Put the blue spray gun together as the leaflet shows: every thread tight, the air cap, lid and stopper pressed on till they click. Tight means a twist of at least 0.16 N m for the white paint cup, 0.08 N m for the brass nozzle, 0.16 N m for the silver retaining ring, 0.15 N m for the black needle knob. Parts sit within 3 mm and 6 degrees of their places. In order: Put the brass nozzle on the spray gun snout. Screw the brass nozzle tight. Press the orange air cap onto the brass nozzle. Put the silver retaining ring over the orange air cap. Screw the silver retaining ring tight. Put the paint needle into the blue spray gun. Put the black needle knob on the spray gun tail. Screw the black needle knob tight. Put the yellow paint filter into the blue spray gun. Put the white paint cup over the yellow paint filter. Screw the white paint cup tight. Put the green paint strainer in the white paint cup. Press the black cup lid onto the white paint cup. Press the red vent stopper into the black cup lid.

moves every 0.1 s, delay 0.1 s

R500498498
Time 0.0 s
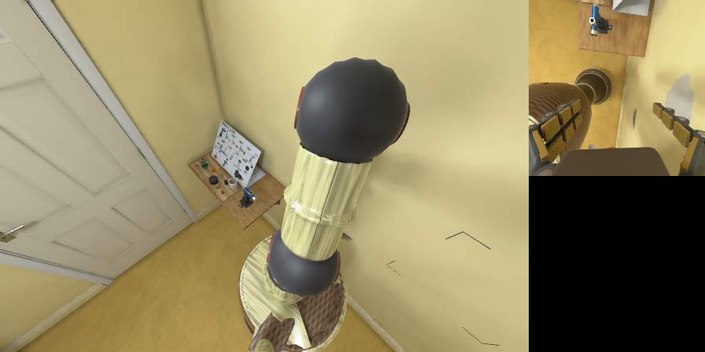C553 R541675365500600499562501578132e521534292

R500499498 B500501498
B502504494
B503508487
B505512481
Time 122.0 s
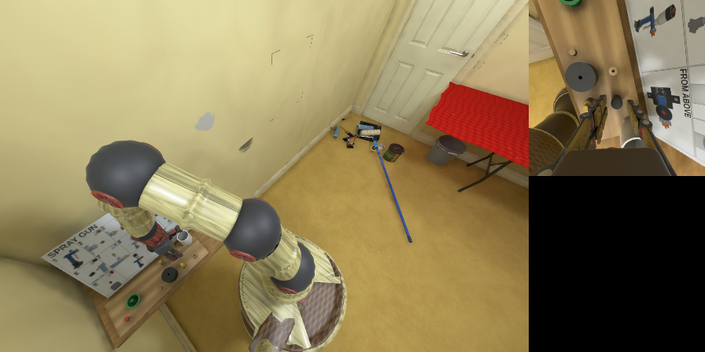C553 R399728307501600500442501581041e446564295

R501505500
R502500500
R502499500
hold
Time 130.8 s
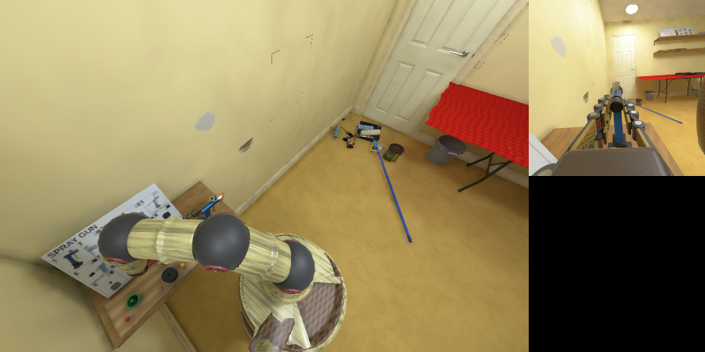C553 R423704340568499574574502432023e423610284

hold
R500500498499500500512
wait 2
R500499498
hold
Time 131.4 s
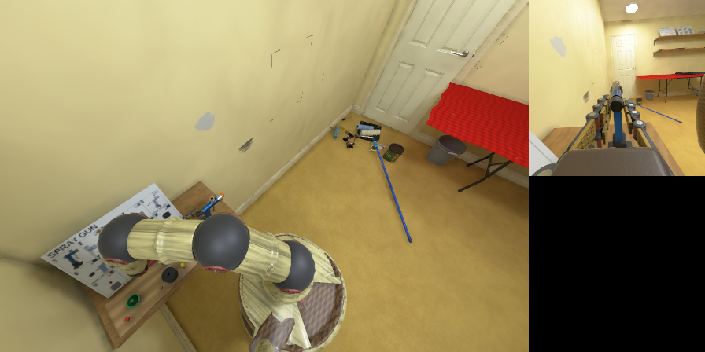C553 R423704339568499574574502433029e423610284

Re488499503
R502498501497500497500
R502498501484500483500
R503498502471500468500
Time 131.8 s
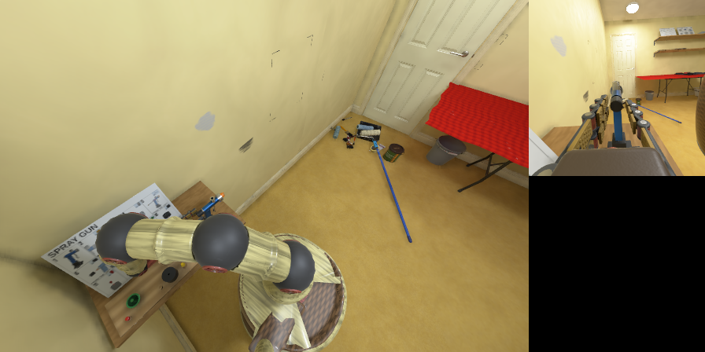C553 R423704340568499574574499432035e423609284

R503498502464500461500
R502498501463500460500
R501498500463500460500
R502499500463500459500
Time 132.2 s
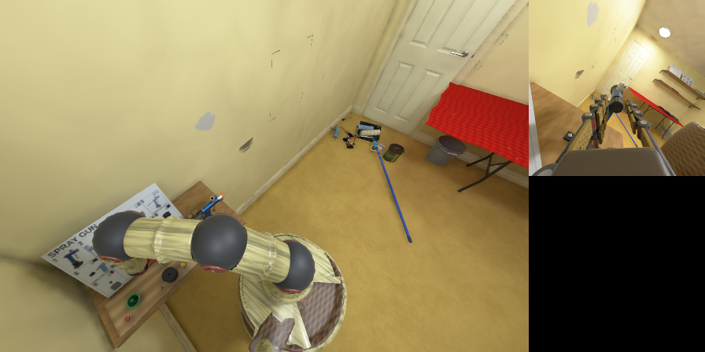C553 R423703340568500574554433450035e421608285

R502498500463500459500
R501498500463500460500
R501499500463500460500
R501499501463500459500
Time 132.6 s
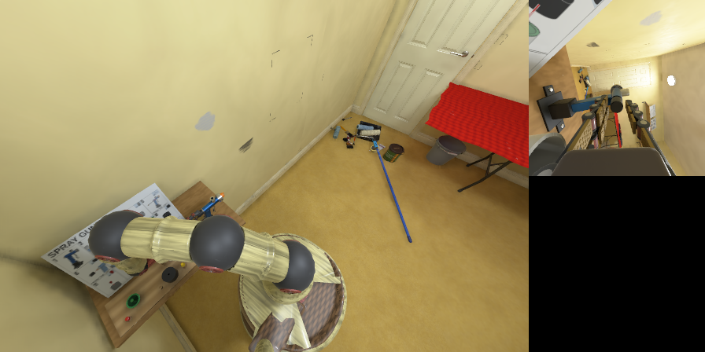C553 R423703340568500574499400500035e420607285

R501498501463500459500
R502498500463500459500
R502498500463499460500
R502499500463499460500
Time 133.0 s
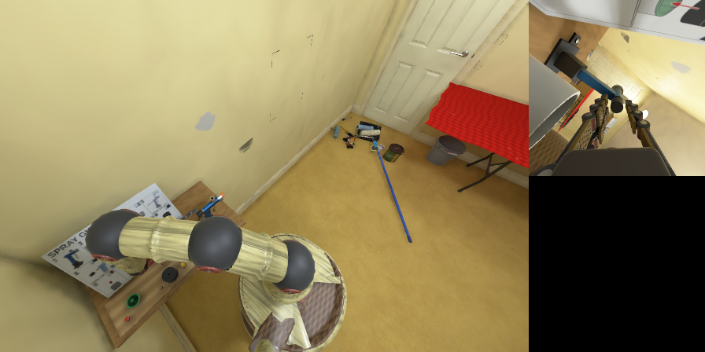C553 R423704340568499574445434550035e419607285

R501499500463500459500
R501499500463500459500
R501499500463500460500
R502499500463500460500
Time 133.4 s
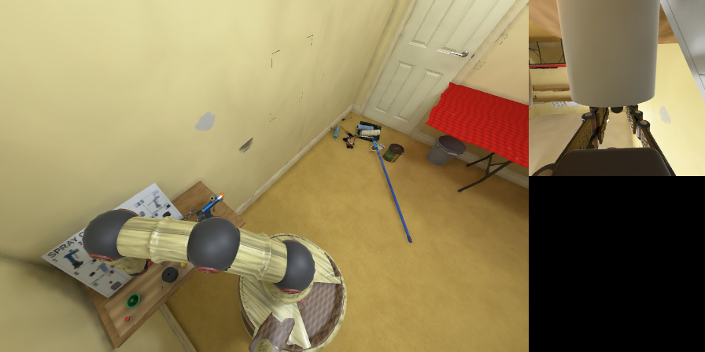C553 R423704340567500574427511567035e417607285

R502498500463500459500
R502498500463500459500
R501499500463500460500
R501499500463500460500
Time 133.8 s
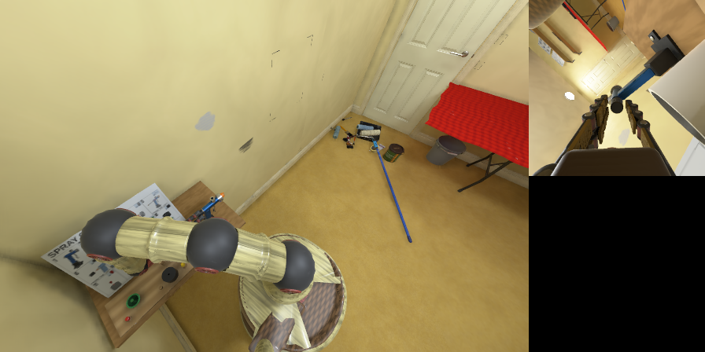C553 R423704340568499574458581540035e417606286

R502498500463499460500
R502498500463499459500
R502498500463500459500
R502499500463500459500
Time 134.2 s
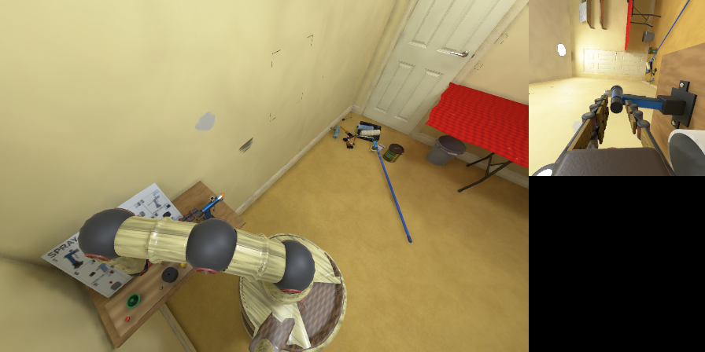C553 R423704340567499574516598486035e416606285

R502499500463500460500
R501498500465500463500
R501498500478500477500
R502498500493500492500
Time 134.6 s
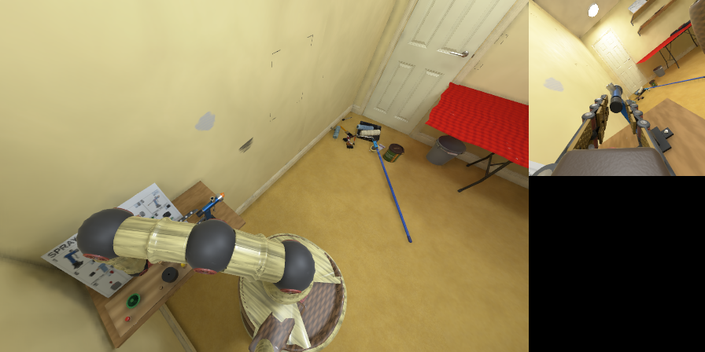C553 R423704340567500574563551442035e415605285

hold
R501499501500500500500
hold
hold
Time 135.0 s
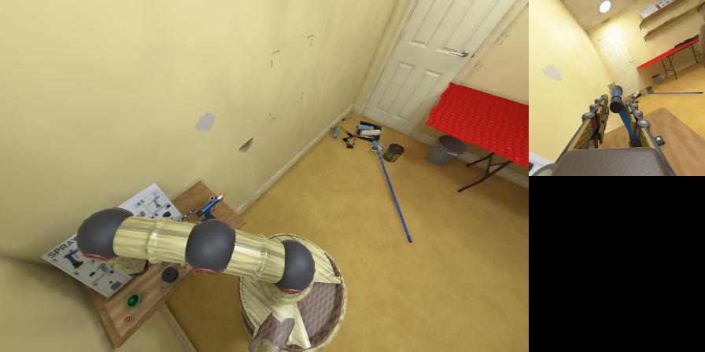C553 R423704340567500574567542439035e415606286

R502498500500500500482
hold
hold
hold
hold
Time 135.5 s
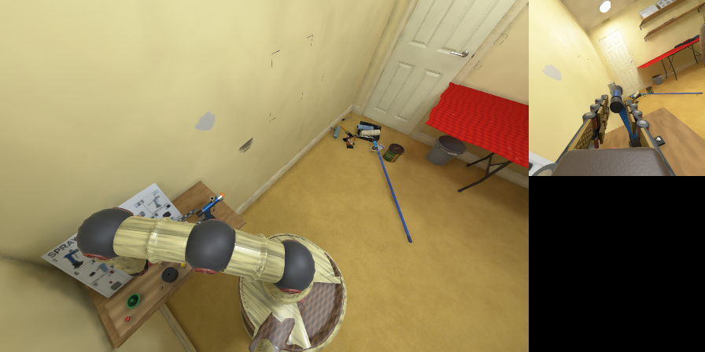C553 R423704340567500574567542439031e415606286

hold
hold
hold
R501498499503500503500
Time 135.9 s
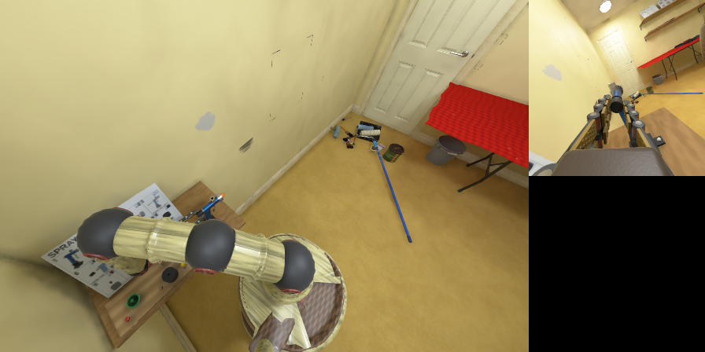C553 R423704340567500574567542439023e415606286

R501499499516500518490
R501499499530500533500
R502499500536500540500
R502499500537500541500
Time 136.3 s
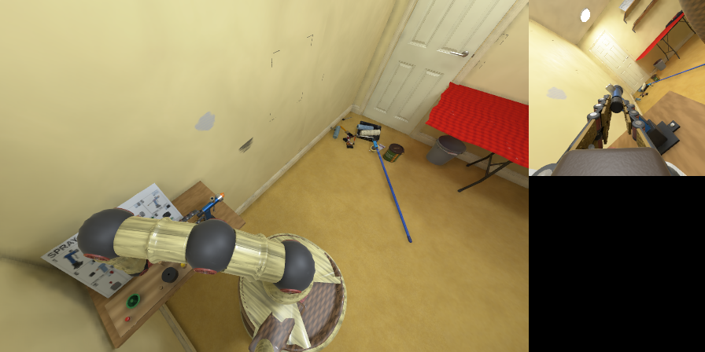C553 R423704340567499574547577458023e415606285

R502499499537501542500
R502499499537501542500
R502499499538501541500
R502499499537500541500
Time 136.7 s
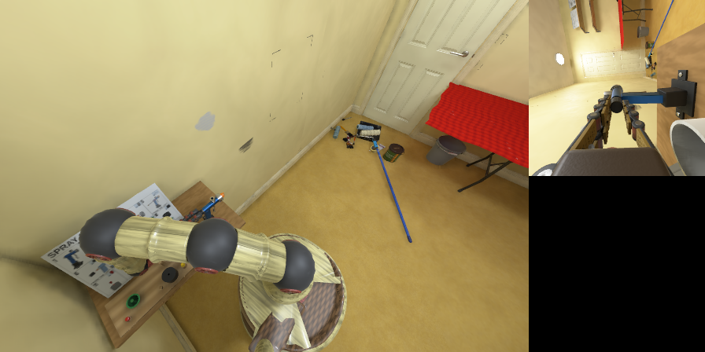C553 R423704340567499574489599510023e416606285

R502499499537500542500
R502499499538501542500
R502499499537501542500
R502499499537501542500
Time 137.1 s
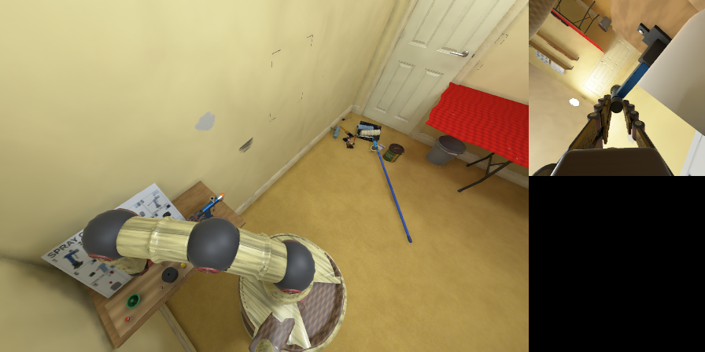C553 R423703340567499574438555556023e417606285

R501499499537501542500
R501499499537500542500
R501499500537501542500
R501499500537501542500
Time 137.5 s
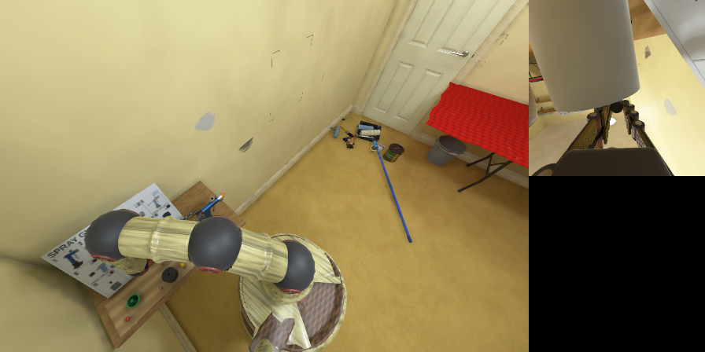C553 R423703340567499574428475565023e418607285

R501499500537500542500
R501499500537500542500
R501499500537500542500
R501499500537500542500
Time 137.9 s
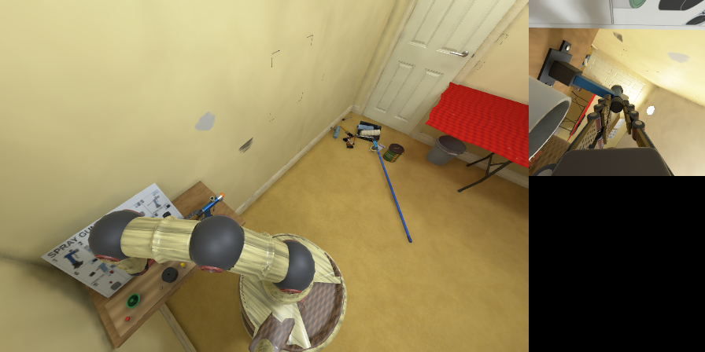C553 R423703341567499574466411530023e420608285

R501499500537500541500
R501499500537500541500
R501499500537500541500
R501499500537500541500
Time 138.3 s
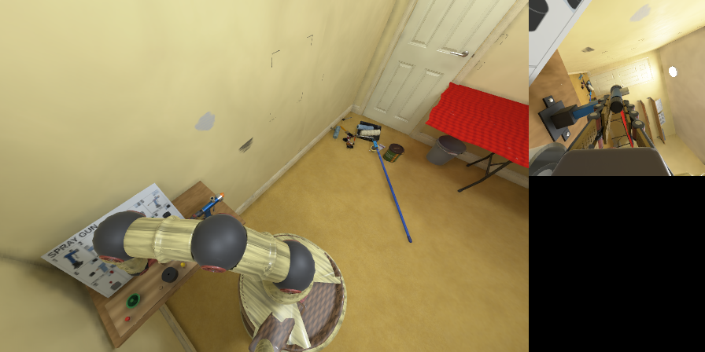C553 R423703341567499574526407475023e421608285

R501499500537500541500
R501499500537500541500
R501499500537500541500
R501499500534500538500
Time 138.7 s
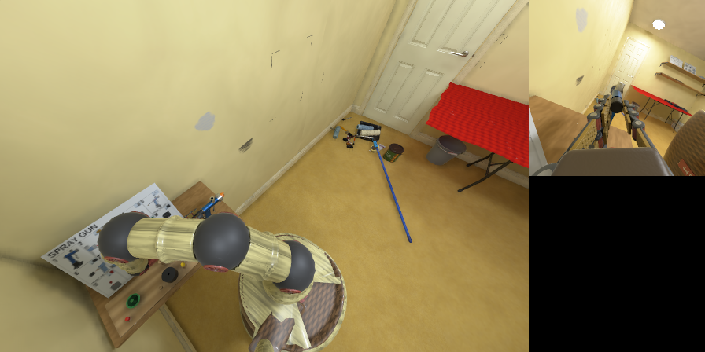C553 R423704341567499574569464437023e423609285

R501498500521500524500
R501498500508500509500
hold
hold
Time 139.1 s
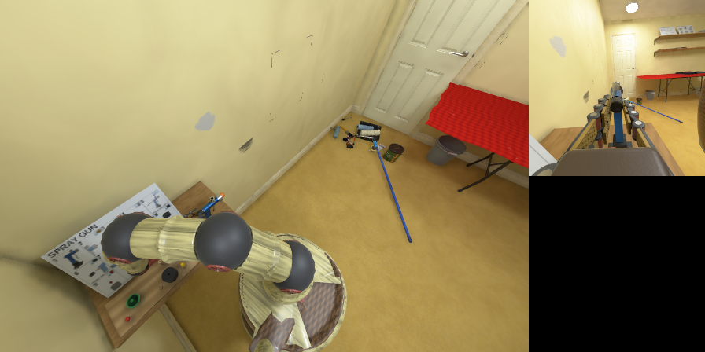C553 R423704341567500574574503433023e425610285

R501498499500500500512
hold
hold
hold
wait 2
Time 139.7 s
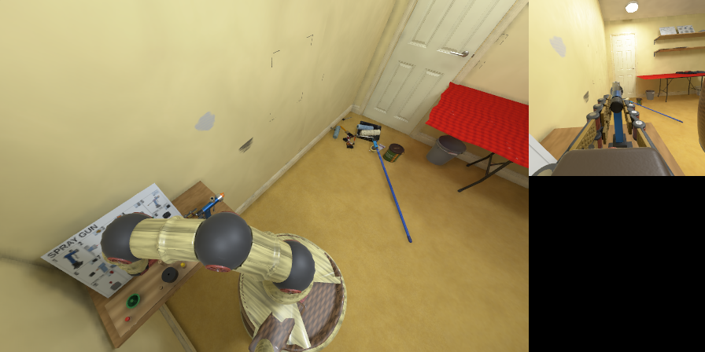C553 R423704340567500574574503433027e425610285

R502499501
hold
R502499501497500497500
R501498500484500483500
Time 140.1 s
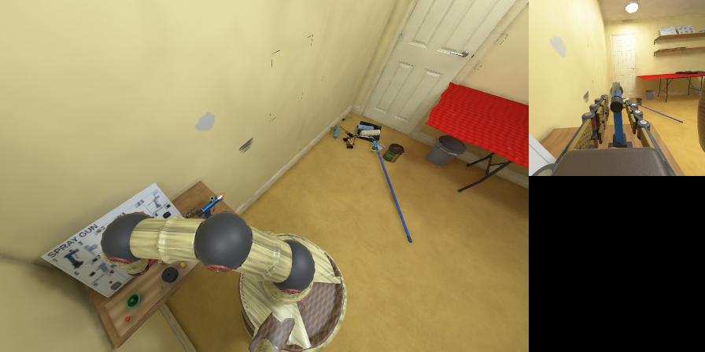C553 R423704341567500574574502433035e425610285

R501498500470500468500
R502498500464500460500
R502499500463500459500
R501499500463500459500
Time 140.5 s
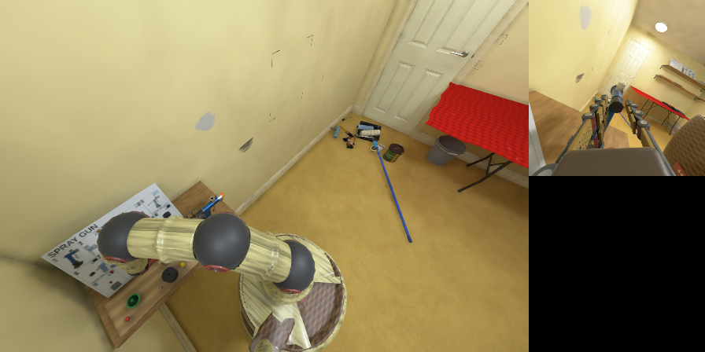C553 R424704340567499574559440446035e424609285

R501498500463500460500
R502498500463500460500
R502498501463500460500
R502499501463500459500
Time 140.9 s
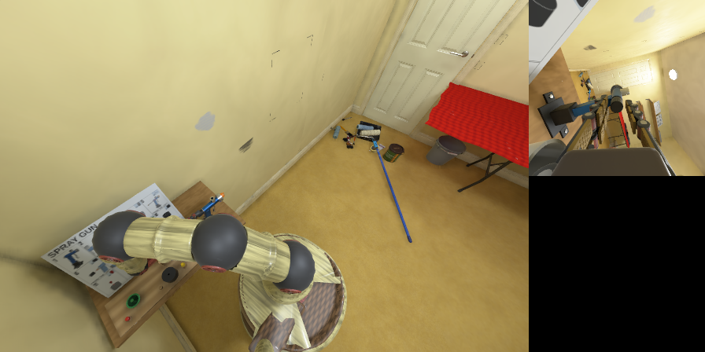C553 R424703340568500574507400493035e422608285

R501498500463500459500
R501498500463499459500
R501499500463499460500
R502499500463500460500
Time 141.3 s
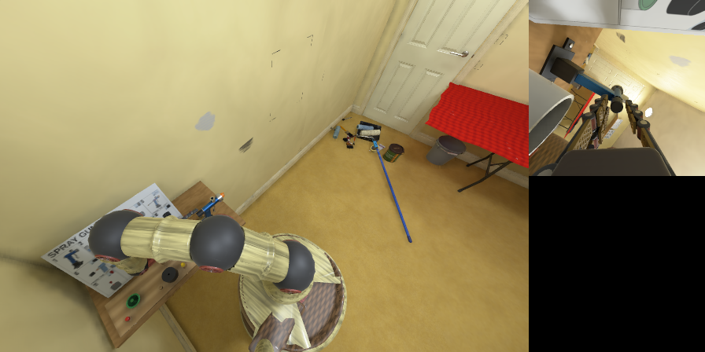C553 R424704341567500574450426545035e420607285

R501498500463500459500
R501498500463500459500
R501499500463500459500
R502499500463500460500
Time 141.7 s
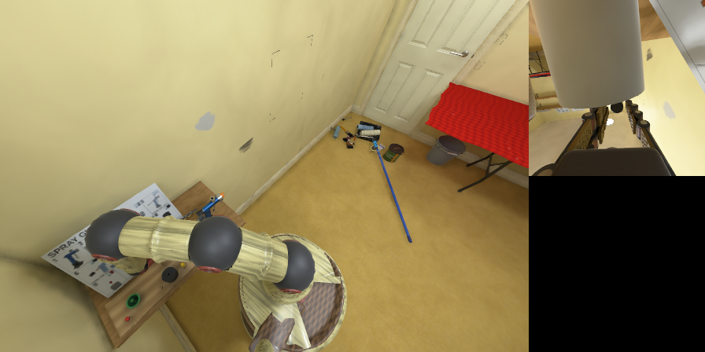C553 R423704340568500574426501568035e419607285

R502499500463499460500
R502499500463499459500
R502499500463500459500
R501498500463500460500
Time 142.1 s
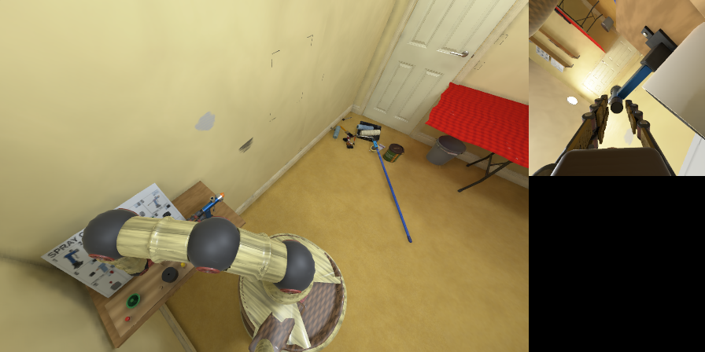C553 R424704340567499574452575545035e418606286

R501498501463500460500
R502499500463500459500
R502499500463500459500
R501498500463499460500
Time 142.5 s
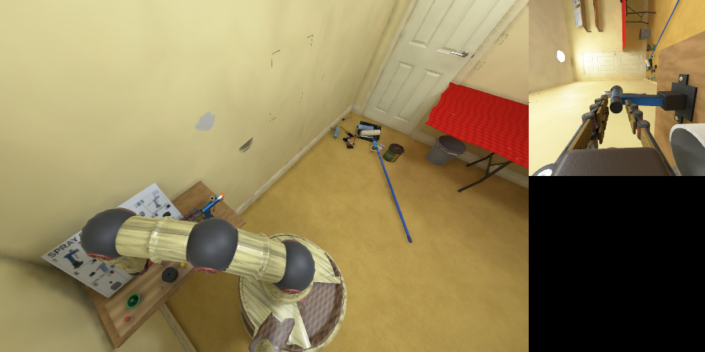C553 R424704340568499574509599493035e417606286

R501498500463500460500
R502498500463500460500
R502499500465500462500
R502498500479500476500
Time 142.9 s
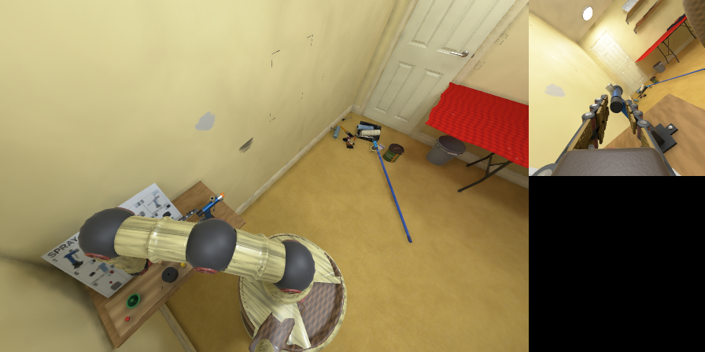C553 R423704341567500574560559446035e416606286

R502498500493500492500
hold
hold
R501498500500500501482
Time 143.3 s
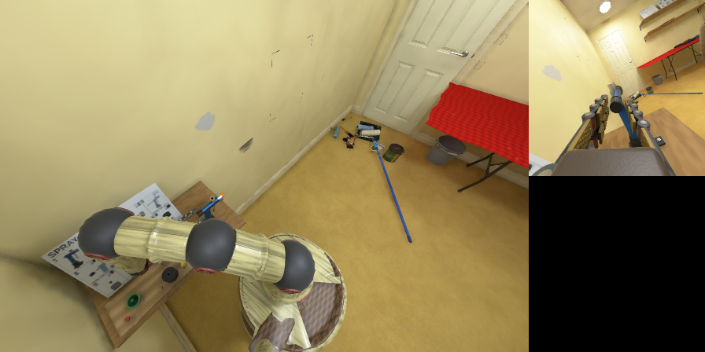C553 R424704340567499574567542439035e416606286

hold
R501499500500500500500
R502499500
hold
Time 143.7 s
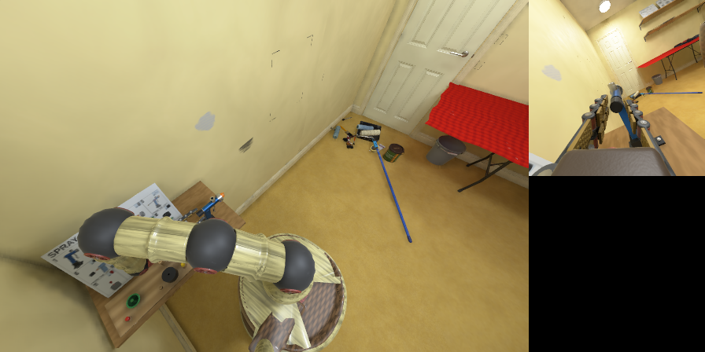C553 R423704340567500574567543439034e416606286

hold
hold
hold
hold
